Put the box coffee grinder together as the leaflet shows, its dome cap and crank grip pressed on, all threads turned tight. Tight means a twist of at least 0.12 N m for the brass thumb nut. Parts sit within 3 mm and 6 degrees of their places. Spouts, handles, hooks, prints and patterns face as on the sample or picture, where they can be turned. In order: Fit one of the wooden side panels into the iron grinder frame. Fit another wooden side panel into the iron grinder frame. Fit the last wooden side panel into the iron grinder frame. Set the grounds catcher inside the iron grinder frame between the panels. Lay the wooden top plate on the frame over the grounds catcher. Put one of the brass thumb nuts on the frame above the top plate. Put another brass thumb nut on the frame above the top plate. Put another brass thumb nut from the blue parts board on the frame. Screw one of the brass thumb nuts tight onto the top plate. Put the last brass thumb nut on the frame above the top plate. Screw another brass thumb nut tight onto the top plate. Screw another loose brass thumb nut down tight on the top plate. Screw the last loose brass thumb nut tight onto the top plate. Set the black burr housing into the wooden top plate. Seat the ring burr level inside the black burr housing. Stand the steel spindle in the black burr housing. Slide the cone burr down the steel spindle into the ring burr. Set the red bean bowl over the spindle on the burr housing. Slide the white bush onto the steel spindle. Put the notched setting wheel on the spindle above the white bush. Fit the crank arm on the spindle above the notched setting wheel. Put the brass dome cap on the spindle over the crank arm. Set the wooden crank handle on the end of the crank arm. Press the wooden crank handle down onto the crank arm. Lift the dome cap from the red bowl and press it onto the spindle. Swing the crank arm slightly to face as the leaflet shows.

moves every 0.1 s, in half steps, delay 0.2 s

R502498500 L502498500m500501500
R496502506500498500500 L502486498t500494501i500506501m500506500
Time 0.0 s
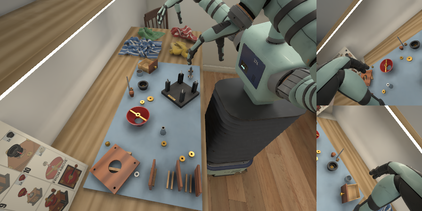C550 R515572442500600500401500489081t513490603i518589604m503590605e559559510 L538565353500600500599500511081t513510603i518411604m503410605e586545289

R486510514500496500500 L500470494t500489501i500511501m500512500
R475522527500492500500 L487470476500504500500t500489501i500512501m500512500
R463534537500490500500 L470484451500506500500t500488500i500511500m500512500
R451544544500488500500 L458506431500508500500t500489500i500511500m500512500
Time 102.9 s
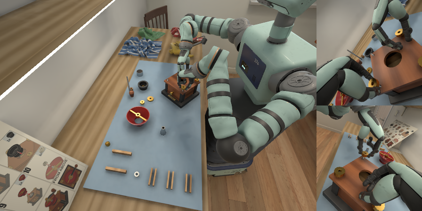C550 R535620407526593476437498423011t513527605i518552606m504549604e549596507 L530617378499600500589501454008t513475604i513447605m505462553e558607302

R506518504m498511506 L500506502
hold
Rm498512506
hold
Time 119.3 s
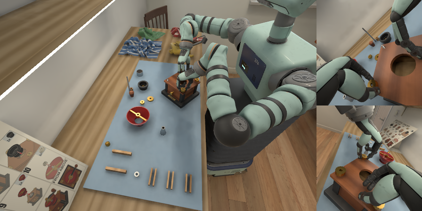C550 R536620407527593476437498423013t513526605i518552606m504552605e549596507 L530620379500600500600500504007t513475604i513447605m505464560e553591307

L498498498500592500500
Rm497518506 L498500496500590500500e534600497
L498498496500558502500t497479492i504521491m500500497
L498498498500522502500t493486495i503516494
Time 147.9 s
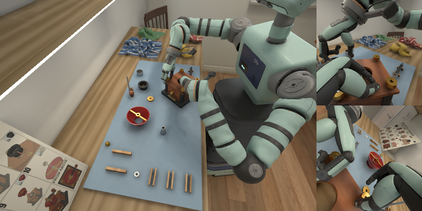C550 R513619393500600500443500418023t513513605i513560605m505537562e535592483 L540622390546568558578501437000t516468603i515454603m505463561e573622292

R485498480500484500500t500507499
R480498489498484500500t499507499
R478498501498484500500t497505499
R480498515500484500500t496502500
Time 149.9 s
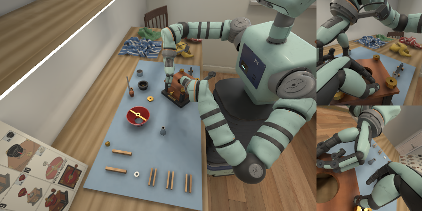C550 R514619388500600500488500401019t517517605i513560605m505537562e534597478 L540622390546568558578501437000t516468603i515454603m505463561e573622292

R481498521498498500500t496501500
R493500526t497499500
R501500524500500500500t498497501
R509500522t500494501
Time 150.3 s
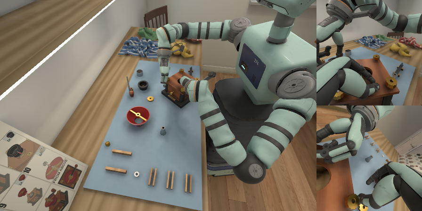C550 R509619389500600500489500401013t513523604i513560605m505537562e534597477 L540622390546568558578501437000t516468603i515454603m505463561e573623292

R515498518t501493501
R518498511t503493501
R518498505t505494501
R512498502t506497500
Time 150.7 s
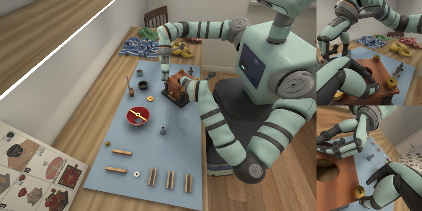C550 R511620394499600500489500401017t508519604i513560605m505537562e535598482 L540622390546568558578501437000t516469603i515454603m505463561e573623292

Rt505499500
Rt504501500
Rt503502500
Rt502503500
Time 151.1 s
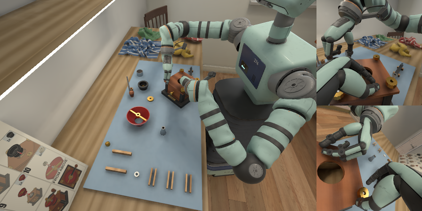C550 R513620395499600500489500401021t513514605i513560605m505537562e536598483 L540622390546568558578501437000t516469603i515454603m505463561e573623292

Rt502503500
R500498498t502504500
Rt501504500
hold
Rt501505499
R500500498
R502500496t500506499
R508498492
R516498487t500507499
R515498481t501508499
R511498478t501509499
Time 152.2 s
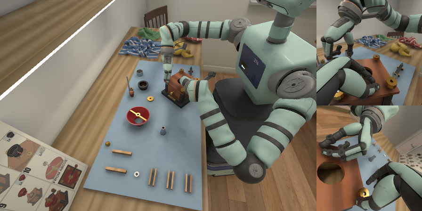C550 R513620394500600500489500401021t513515605i513560605m505537562e536598483 L540622390546568558578501437000t516469603i515454603m505463561e573622292

R503500474t499509499
R493500472t498508499
R483498479
R476498487t498500500
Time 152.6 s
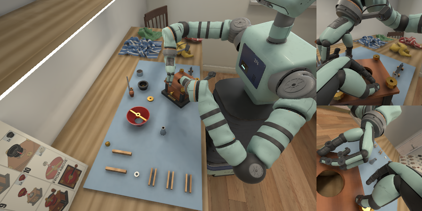C550 R515620390500600500489500401016t515520604i513560605m505537562e535597480 L540622390546568558578501437000t516469603i515454603m505463561e573622292

R474498501t499495500
R478498513
R487498522t500495500
R497500526t500496501
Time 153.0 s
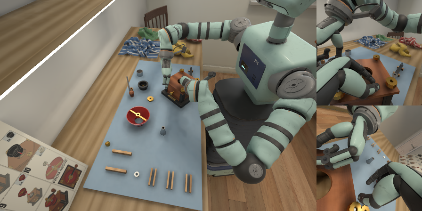C550 R511620387500600500489500401013t513523604i513560605m505537562e534597476 L540622390546568558578501437000t516469603i515454603m505463561e573623292

R505500524
R513500520t502494501
R518500513t503495501
R522498507t505495501
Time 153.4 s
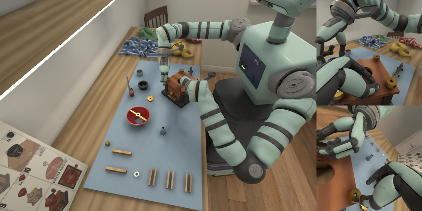C550 R509620392500600500489500401014t511521604i513560605m505537562e535598480 L540622390546568558578501437000t516469603i515454603m505463561e573623292

R524498499t506498501
R522500491t506501500
R515500483t505503500
R509500480t504504500
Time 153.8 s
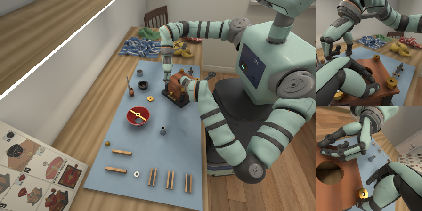C550 R513620394499600500489500401023t511513605i513560605m505537562e536597483 L540622390546568558578501437000t516469603i515454603m505463561e573622292

R501498476t502506500e495508476
R495498474
R485498478t499506499
R477500485t498505499
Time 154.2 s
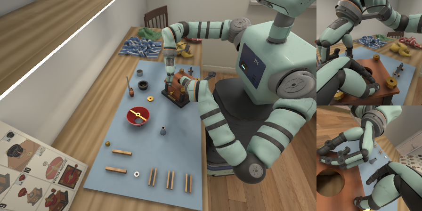C550 R515620390500600500489500401022t516514605i513560605m505537562e535598480 L540622390546568558578501437000t516469603i515454603m505463561e573622292

R484498493t496503499
R494498498t497500500
R500498500t498498500
hold
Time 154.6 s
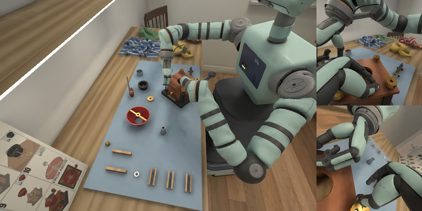C550 R512620387500600500489500401016t515520604i513560605m505537562e534598476 L540622390546568558578501437000t517469603i515454603m505463561e573622292

R498498500
R490498508
R483500517
R487500522
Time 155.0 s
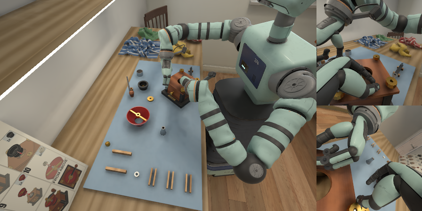C550 R511620387500600500489500401017t513519604i513560605m505537562e534598476 L540622390546568558578501437000t516469603i515454603m505463561e573622292

R495500524t499496501
R499500518t499493501
Rt500490502
R502500504t500488502
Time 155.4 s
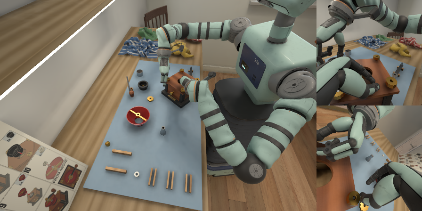C550 R509620391500600500489500401010t512526603i513560605m505537562e535598478 L540622390546568558578501437000t517469603i515454604m505463561e573622292

Rt501486502
Rt501485502
Rt502484502
Rt502483501
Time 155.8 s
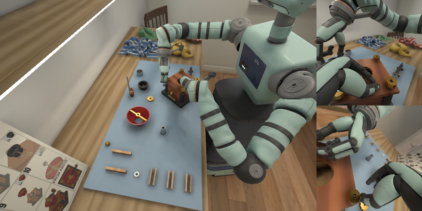C550 R509620391500600500489500401011t511525603i513560605m505537562e535598479 L540622390546568558578501437000t517469603i515454604m505463561e573622292

R500500504t503482501
R496502494t504481501
R492500486t504484501
R492498500
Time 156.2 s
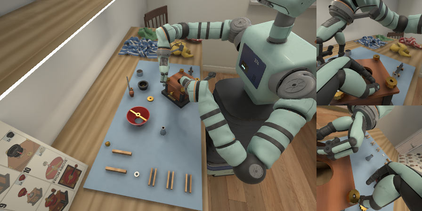C550 R508620391500600500489500401019t511517604i513560605m505537562e535598479 L540622390546568558578501437000t517469603i515454604m505463561e573622292

R495498522t502499500
R505498532t499509500
R515498530t498502499i500498500
R525500521t498506499i500497500
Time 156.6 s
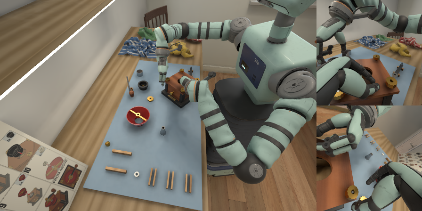C550 R507620393499600500489500401030t515506605i513560605m505537562e535598479 L540622390546568558578501437000t517469603i515454603m505463561e573622292

R530500511t499509499
R520498503t500504500
Rt500510499i501491498m500500498
Rt500502500i500499500m499500500
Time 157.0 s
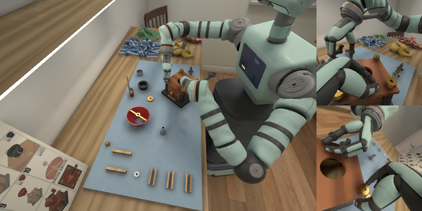C550 R513620397499600500489500401020t513515604i513558605m505537562e537598485 L540622390546568558578501437000t516469603i515454603m505463561e573622292

Rt500504500i500499500
Rt500503501i500503501m500500501
hold
Rt500504500
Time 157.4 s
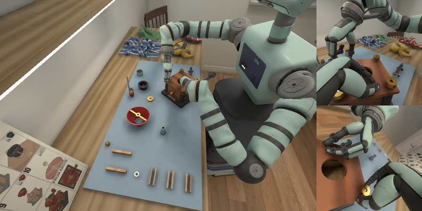C550 R513620397500600500489500401014t513519604i513555605m505537562e537598485 L540622390546568558578501437000t517469603i515454603m505463561e573622292

Rt500505500
Rt499505500i499501500
Rt500502500i500498500
R500500500t501509498i501491498m500500499
Rt501516494i502483495m500500497
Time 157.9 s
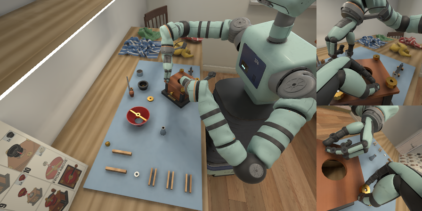C550 R513620397500600500489500401011t513524605i513557605m505537562e537598485 L540622390546568558578501437000t516469603i515454603m505463561e573622292

Rt501519493i502483494
R500498498500506500500m500500497
R500498498500540500500t501520493i503482493m500500497
R500498498500576500500t502522492i504480493e500476512
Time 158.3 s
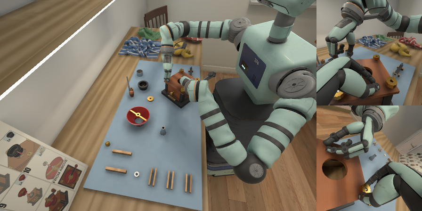C550 R513620397500600500488500401007t513526604i513553605m505537560e537598485 L540622390546568558578501437000t516469603i515454603m505463561e573622292

R502498498500592500500i503480492m500500497
R500498498500590500500t506523491i502481492
R500498498500556500500m500500498
R500496500498520500500t510523492m500500498
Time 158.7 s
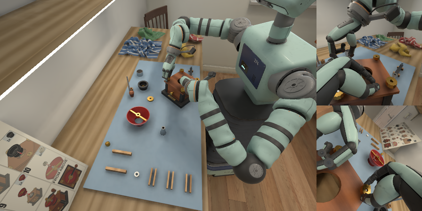C550 R513620397500600500444500417006t508526604i515552605m505537557e537593487 L540622390546568558578501437000t516469603i515454603m505463561e573623292

hold
hold
R500498500t512523491m500501498
hold
hold
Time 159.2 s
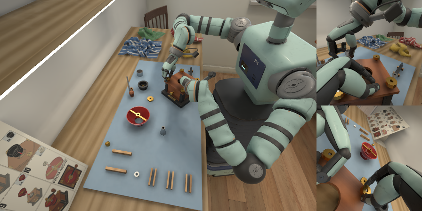C550 R513620396500600500426499433006t507526604i514552605m506537554e536589485 L540622390546568558578501437000t516469603i515454603m505463561e573623292

R500498502
hold
Rt513523491i502482493
hold
hold
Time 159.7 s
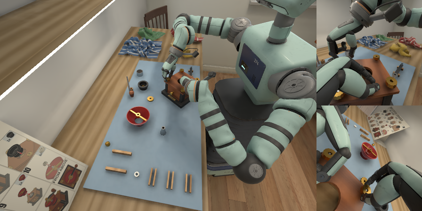C550 R513620396500600500426499433006t508526604i514552605m506538552e536589486 L540622390546568558578501437000t516469603i515454604m505463561e573623292

R498498500502526500500
R498498498502546500500
R500498498500534500500
hold
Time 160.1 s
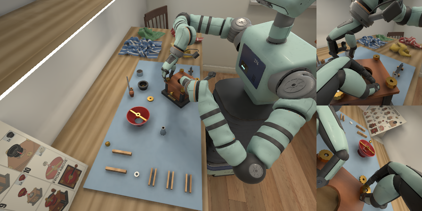C550 R513620396500600500418500443007t510526604i513552605m506538552e536588484 L540622390546568558578501437000t516469603i515454604m505463561e573623292

Rt513523491 L504518502
hold
R500498500500506500500
R500498500500526500500
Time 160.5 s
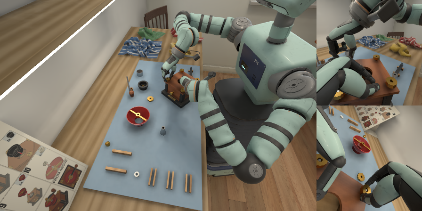C550 R513620396500600500413500451007t509526604i513552605m506538552e535585482 L540622390546568558578501437000t516469603i515454603m505463561e573623292

R500498498500542500500t514523490
R500498498500532500500
hold
R500498500500504500500
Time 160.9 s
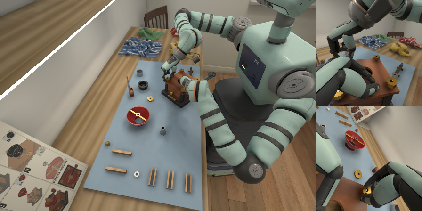C550 R513620396500600500405500468007t509526604i513552605m506538552e534581479 L540622390546568558578501437000t516469603i515454603m505463561e573623292

hold
hold
R500498500500526500500
R498498500500546500500
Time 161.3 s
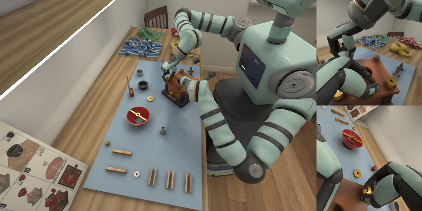C550 R513620396500600500404500471007t509526604i514552605m506538552e534580478 L540622390546568558578501437000t516469603i515454603m505463561e573623292

R498498498502534500500
hold
R500496500500504500500
hold
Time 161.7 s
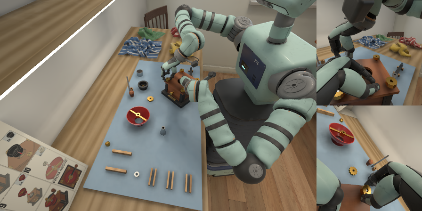C550 R513620396500600500400500492007t507526604i514552605m506538552e534575473 L540622390546568558578501437000t517469603i515454603m505463561e573623292

hold
Rt512518494i501487495
Rt505506499i500495499
Rt500499500i500501500
Rt501499500
R500498502t502498500i500502500
Rt503498500i500503500
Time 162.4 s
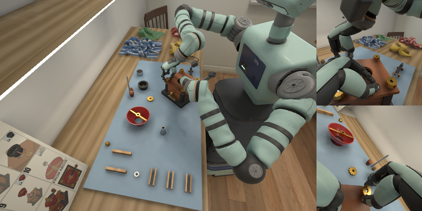C550 R513620396500600500400500492008t505524604i514553605m506538552e534575473 L540622390546568558578501437000t517469603i515454603m505463561e573623292

Rt503493500i499507500m500500502
Rt506493500i499509500m500499505
Rt506495501
Rt504499501i499502501m500500505
Rm500500505
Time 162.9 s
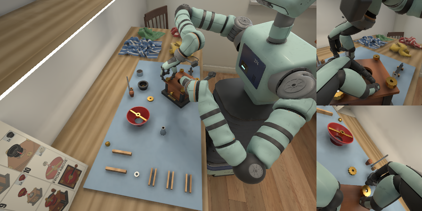C550 R513620396500600500400500493015t507520604i514557605m506538553e534575473 L540622390546568558578501437000t517469604i515454603m505463561e573623292

Rt501501500m500500505
Ri500499500
hold
hold
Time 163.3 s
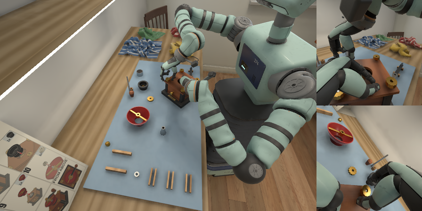C550 R513620396500600500400500493019t512517604i513561606m506537561e534574473 L540622390546568558578501437000t517469604i515454603m505463561e573623292

R500498500500484500500e498526512
R500498502500470500500
R500500504500466500500
R500500502500464500500
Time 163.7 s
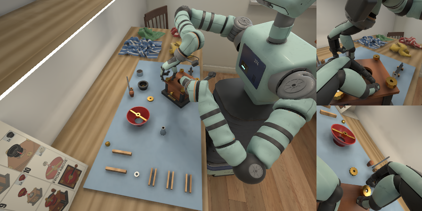C550 R513620396500600500401500485019t512518604i513561606m506537562e534577474 L540622390546568558578501437000t517469603i515454603m505463561e573623292

R500498502500464500500
R500498502496466498500
R500498504486474492500
R498500504476484487500
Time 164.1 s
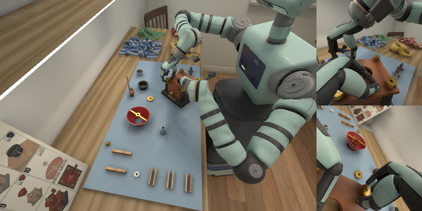C550 R513620397500600500409500459019t512518604i513561606m506537562e534583480 L540622390546568558578501437000t517469604i515454603m505463561e573623292

R496500504469490483500
R496500504469490481500
R498500504471490481500
R498502504471490481500
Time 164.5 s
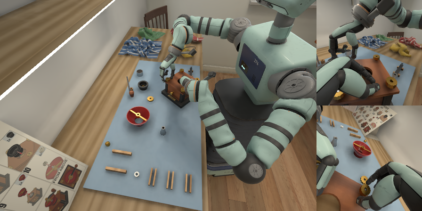C550 R513620397511598482415500448019t512518604i513561606m506537562e537591488 L540622390546568558578501437000t517469604i515454603m505463561e573623292

R498502504471490481500
R496502504471490481500
R496502502473490479500
R496502502473490479500
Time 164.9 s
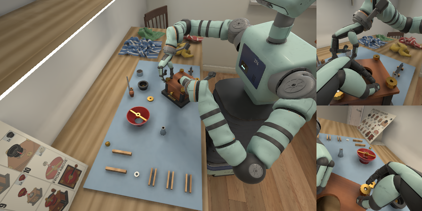C550 R513620397527589463419500441018t513518604i513561606m506537562e541600495 L540622390546568558578501437000t517469604i515454603m505463561e573623292

R496502502473490479500
R496502502473490477500
R498504502473490477500
R498502502475492479500
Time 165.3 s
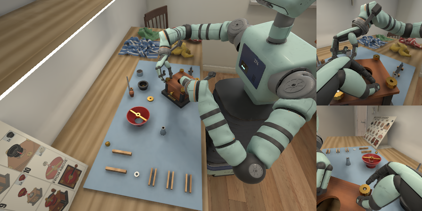C550 R512620397544574449424500435018t513518604i513561606m506537562e544608497 L540622390546568558578501437000t517469604i515454603m505463561e573623292

R498500500486494486500
hold
hold
hold
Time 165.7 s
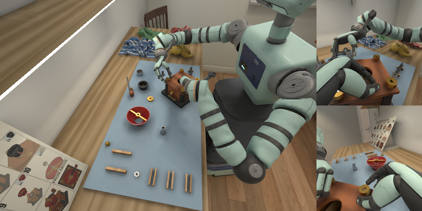C550 R512621398555560442428500431018t513518604i513561606m506537562e546615496 L540622390546568558578501437000t517469604i515454603m505463561e573623292

hold
Rt500502500i500496499
Rt500503500i500495499
Rt501516496i502483495m500500498
Rt500503500i500497500m499500500
Rt500502501i500503501m500500501
R502498500t500509498i501491498m500499500
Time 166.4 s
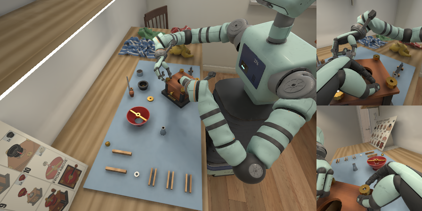C550 R512621397555560442428500431014t513520604i513557605m506537562e546615496 L540622390546568558578501437000t517469604i515454603m505463561e573623292

Rt503525490i504475489m500500497
R502500498500502500500t504535481i506466480m500500497
R502498500500516500500t504533482i506467481m500500497
R502498502500530500500t504535481i506466480m500500497
R504498502500536500500
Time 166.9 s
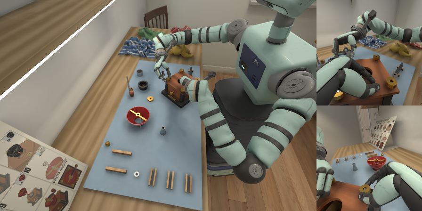C550 R512621397555560442427500431006t513526603i513553604m505537560e546615496 L540622390546568558578501437000t517469604i515454603m505463561e573623292

R504498502500538500500m500500497e517492525
R504500502500538500500
R504500502500538500500 L504520500
R504500500500538500500t507532483i506465479m500500498
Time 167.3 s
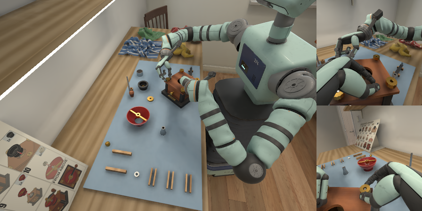C550 R512621398541560431414500449005t512527603i514553605m505537557e550613503 L540622390546568558578501437000t517469604i515454603m505463561e573622292

R502500500500536500500
R498502500500522500500
Rt510530485m500501499
R496502500500504502500
